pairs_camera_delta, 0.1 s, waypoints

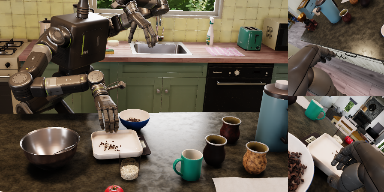R -120 126 1326, 12 99 -1, 36 -6 -93, 22, tips 15 29 124, 21 65 125, 3 65 125, -12 65 121, -28 68 109. L -19 -247 1606, -4 93 37, -84 -23 50, 96, tips 15 12 123, 21 -106 124, 4 -106 125, -13 -107 122, -28 -104 102. Camera 650, 4 -93 -37

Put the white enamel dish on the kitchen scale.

R: position x=-2 y=-24 z=-2 grip=-1 thumb thumb_x=+0 thumb_y=+0 thumb_z=+0 middle middle_x=+0 middle_y=+0 middle_z=+0 ring ring_x=+0 ring_y=+0 ring_z=+0 little little_x=+0 little_y=+0 little_z=+0 | L: position x=+0 y=+0 z=+0 rotation rx=-0.1 ry=+0.0 rz=+0.0
